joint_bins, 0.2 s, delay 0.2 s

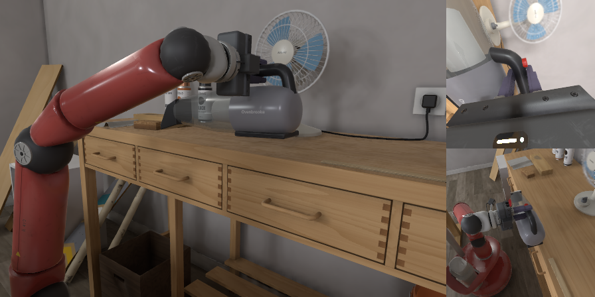R joints 128 6 15 62 79 74 23, 64 -492 1046, 74 -67 -5, 5 -2 100, 25. Torso joints 81. Camera -578 -360 1004, 98 -8 -19, -8 -100 1

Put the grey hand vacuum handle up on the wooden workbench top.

101 138 131 119 103 98 142 1 128
